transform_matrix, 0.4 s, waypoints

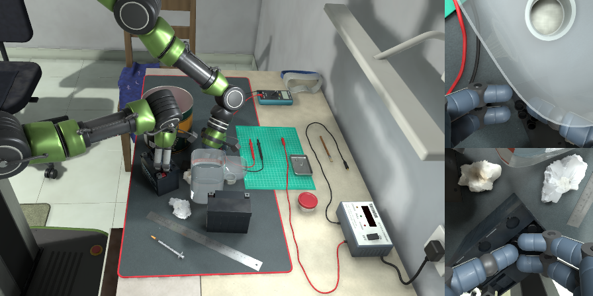R 444 54 85, -6 -12 -99, -3 -99 12, 0, tips 0 -9 130, 12 8 130, -12 4 129. L 582 144 5, 0 0 -100, -54 -84 0, 14, tips 0 16 130, 12 -15 131, -12 -15 130. Base. Camera 555 -709 862, 5 74 -67, 100 0 7
right matrix: 0.998 -0.028 -0.057 0.444 -0.035 -0.992 -0.118 0.054 -0.053 0.119 -0.991 0.085; gripper: 0.000; thumb: 0.000 -0.009 0.130; index: 0.012 0.008 0.130; middle: -0.012 0.004 0.129
left matrix: 0.840 -0.542 0.000 0.582 -0.542 -0.840 0.001 0.144 0.000 -0.001 -1.000 0.005; gripper: 0.014; thumb: 0.000 0.016 0.130; index: 0.012 -0.015 0.131; middle: -0.012 -0.015 0.130
base: 0.000 0.000 0.000

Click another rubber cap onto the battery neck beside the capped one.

right matrix: 0.998 -0.028 -0.057 0.444 -0.035 -0.992 -0.117 0.051 -0.053 0.119 -0.991 0.084; thumb: 0.000 -0.007 0.128; index: 0.012 0.005 0.129
left matrix: 0.840 -0.542 0.001 0.582 -0.542 -0.840 0.001 0.144 0.000 -0.002 -1.000 0.004; index: 0.012 -0.014 0.130
